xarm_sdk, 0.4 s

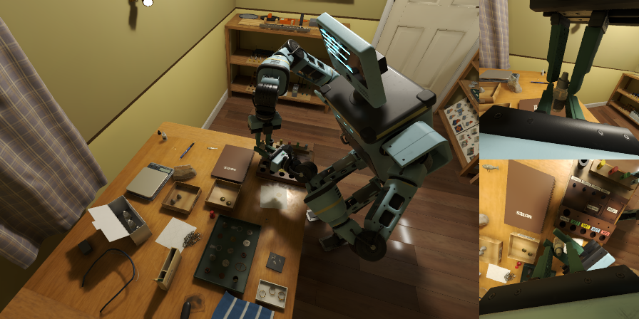R 548 14 210, 0 0 -100, -100 0 0, 27. L 556 2 176, 59 -81 -1, -81 -59 -2, 22. Base. Camera 806 665 843, -17 -67 -72, -97 25 0
right.set_servo_cartesian([547.7, 14.3, 209.7, 179.9, 0.0, -89.8])
right.set_gripper_position(209)
left.set_servo_cartesian([556.5, 2.1, 176.1, -102.6, -88.7, -131.6])
left.set_gripper_position(170)
base.move(0.0, 0.0, 0.0)

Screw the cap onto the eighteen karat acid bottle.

right.set_servo_cartesian([547.6, 14.2, 208.4, 180.1, -0.4, -61.3])
left.set_servo_cartesian([556.8, 2.3, 175.8, -105.3, -88.7, -128.8])
left.set_gripper_position(95)
base.move(-0.1, -0.1, 0.0)
